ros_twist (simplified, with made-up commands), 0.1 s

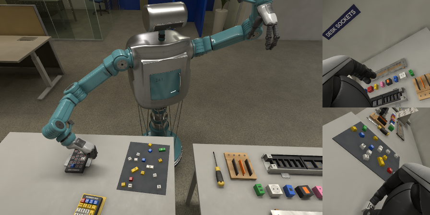R 396 -496 70, 1 0 -100, 56 83 0, 2, tips 16 35 124, 16 60 125, 7 45 63. L 397 320 530, 0 0 -100, -100 0 0, 96, tips 15 12 123, 21 -106 124, 4 -106 125. Base. Camera 939 -332 819, -69 26 -68, 35 94 0

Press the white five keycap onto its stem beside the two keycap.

right_twist: {linear: {x: -0.134, y: -0.143, z: -0.016}, angular: {x: 0.03, y: 0.06, z: 0.44}}
right_gripper: {position: 0.000}
right_thumb: {thumb_x: 0.000, thumb_y: 0.000, thumb_z: 0.000}
right_index: {index_x: 0.000, index_y: 0.000, index_z: 0.000}
right_middle: {middle_x: 0.000, middle_y: 0.000, middle_z: 0.000}
left_twist: {linear: {x: 0.000, y: 0.000, z: 0.000}, angular: {x: 0.00, y: 0.00, z: 0.00}}
left_gripper: {position: 0.096}
left_thumb: {thumb_x: 0.000, thumb_y: 0.000, thumb_z: 0.000}
left_index: {index_x: 0.000, index_y: 0.000, index_z: 0.000}
left_middle: {middle_x: 0.000, middle_y: 0.000, middle_z: 0.000}
cmd_vel: {linear: {x: 0.000, y: 0.000}, angular: {z: 0.00}}
